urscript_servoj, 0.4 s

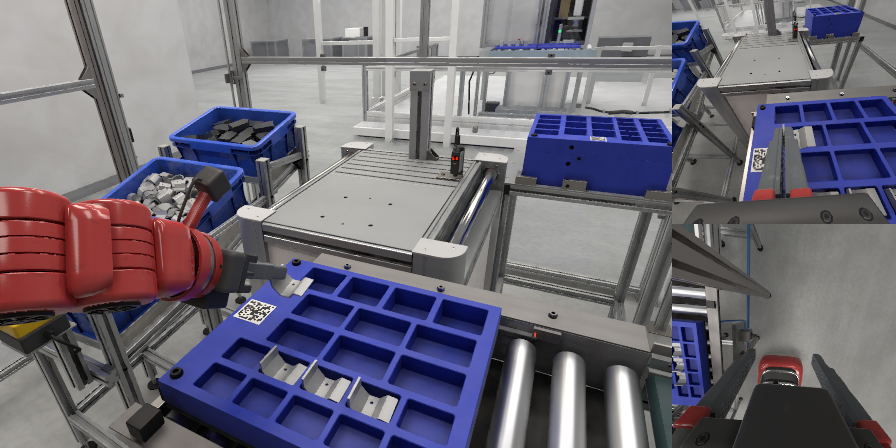R joints -18 32 0 1 0 -33 18, 703 20 239, 0 0 -100, 0 -100 0, 80. L joints 34 -2 -32 24 -112 -19 -114, 429 445 96, -1 83 -56, 100 2 1, 2. Torso joints 777. Camera 718 93 384, -43 78 -45, 89 46 -5
servoj([-0.3089, 0.5524, -0.0005, 0.0116, -0.0009, -0.5681, 0.3097]) # right
rq_move(0) # right
servoj([0.6014, -0.0270, -0.5512, 0.4266, -1.9462, -0.3272, -1.9890]) # left
rq_move(249) # left
set_torso([0.777])

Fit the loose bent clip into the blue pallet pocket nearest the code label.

servoj([-0.3092, 0.5577, -0.0001, 0.0030, -0.0010, -0.5614, 0.3094]) # right
servoj([0.3177, -0.0423, -0.5225, 0.4700, -1.7739, -0.3883, -2.0059]) # left
rq_move(240) # left
